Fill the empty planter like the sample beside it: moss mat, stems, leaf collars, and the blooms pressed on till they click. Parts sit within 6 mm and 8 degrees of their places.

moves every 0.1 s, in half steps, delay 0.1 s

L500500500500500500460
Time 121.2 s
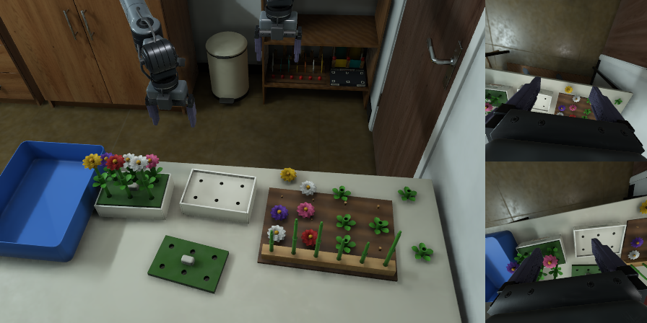C549 R442700458500600500599500488094e404627538 L514677496500600500599500488094e513628587

R490494501497500500500 L489498494497500500460
R473482504492500500500 L471494481493500501460
R447468509486500502500 L447490468487500501463
R428454511479500504500 L426488454480500502500
R418446512473500504500 L414484444476500504500
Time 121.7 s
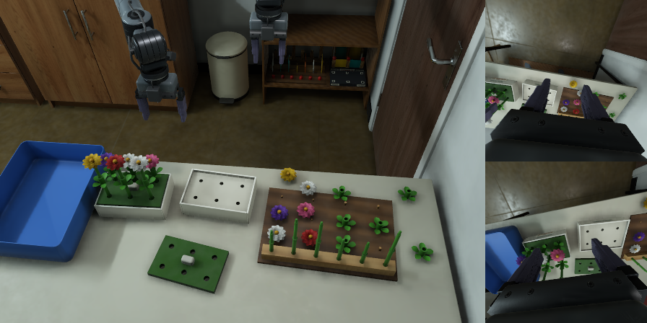C549 R431693459499599489599500488094e395631547 L503675490499600490599500488051e519629584

R412442512473500504500 L408482441476500504500
R409442512473500504500 L408480441476500504500
R409440512473500504500 L411480441477500505500
R411440513473500504500 L425486453482500504500
R411440511472500502500 L446490466486500502500
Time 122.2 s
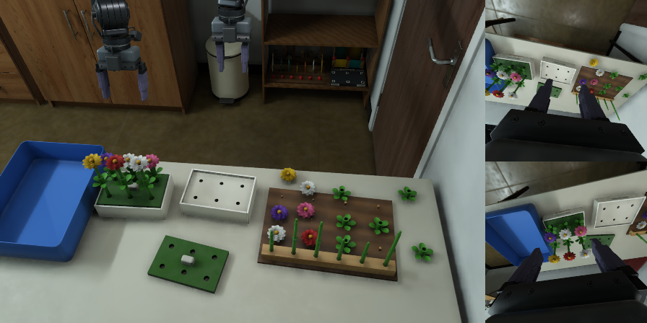C549 R407676463496593464599500488094e375633566 L480671474497595470599500489051e534631564

R412442512473500504500 L471494481491502503500
R416444514474500505500 L489498494
R428452511479500504500 L496498498499500501500
R449466507484500501500
R473480504490500501500
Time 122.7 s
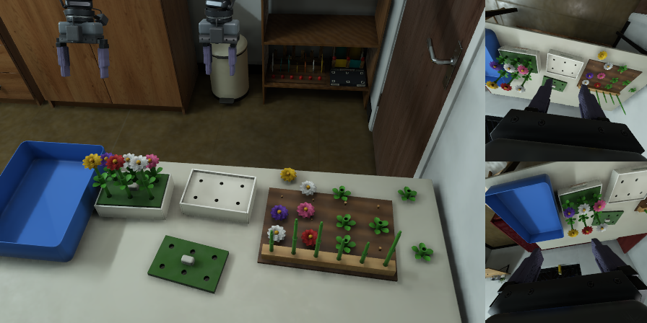C549 R387663466494584446599500489094e367630581 L476670472496594466599500488051e536631559

R487492501
hold
R501502499
hold
hold
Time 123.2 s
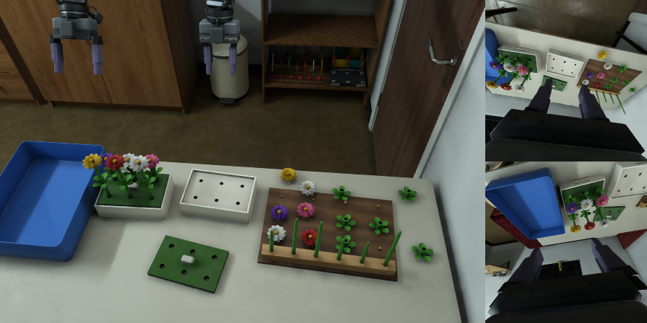C549 R385662466493582443599500489094e367630584 L476670472496594466599500488051e536631559

hold
R500504500 L500506500
R500516500e494514500 L500516500e501516499
R500530500e496532498 L500530500e501534499
R500544500e497542500 L499542501e501542499
R500552500e493540501 L500552500e503540500
